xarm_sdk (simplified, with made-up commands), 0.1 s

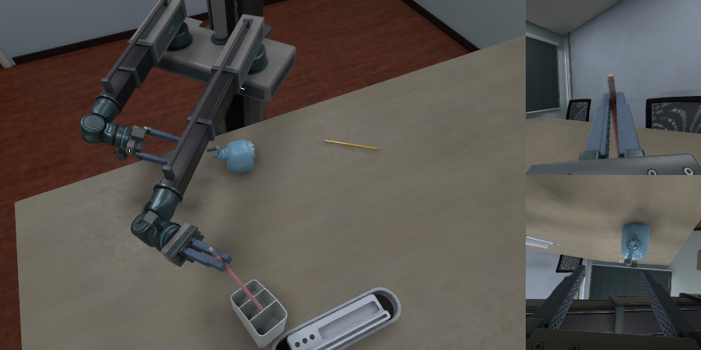R 562 172 135, -36 85 -38, -92 -39 0, 80. L 871 520 321, 12 91 40, 99 -14 1, 7. Camera 1070 695 958, -53 -24 -81, -42 91 0
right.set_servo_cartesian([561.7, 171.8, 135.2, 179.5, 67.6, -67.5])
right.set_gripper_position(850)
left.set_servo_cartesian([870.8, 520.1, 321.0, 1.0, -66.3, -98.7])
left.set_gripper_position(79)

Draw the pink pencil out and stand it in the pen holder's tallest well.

left.set_servo_cartesian([871.7, 523.4, 320.4, 1.0, -66.3, -98.7])
left.set_gripper_position(3)
